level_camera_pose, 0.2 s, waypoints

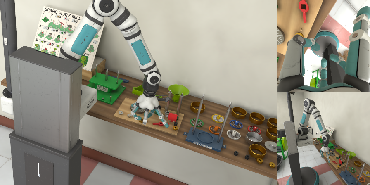R 165 1023 1379, 0 100 0, -65 0 -76, 38, tips 0 -29 131, 109 -35 133, 15 21 131, -15 21 132, -109 -35 133. Base. Camera 1119, 7 53 84, 99 -13 0
R541756595500600500435500424038t500500500i500500500m500500500r500500500l500500500 B500500500

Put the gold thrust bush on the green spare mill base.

R541759605501600500443500418042t500498501i504499496m501502501r498501501l496499496 B500501500
